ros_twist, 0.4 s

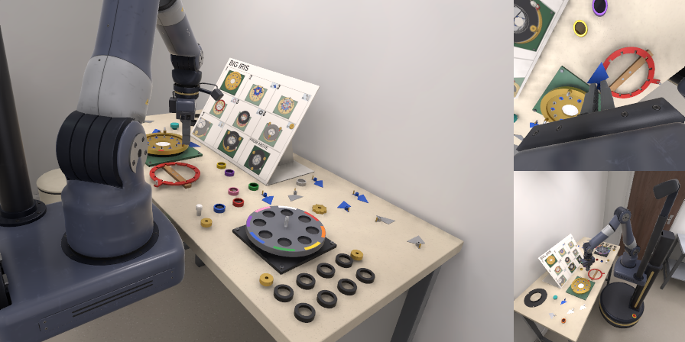R 368 290 87, 0 -1 -100, -54 -84 1, 8. Base. Camera -108 -571 468, 59 68 -43, 78 -62 9

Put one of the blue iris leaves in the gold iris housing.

twist: {linear: {x: -0.079, y: 0.255, z: -0.004}, angular: {x: -0.02, y: 0.00, z: 0.09}}
gripper: {position: 0.000}
cmd_vel: {linear: {x: 0.000, y: 0.000}, angular: {z: 0.000}}
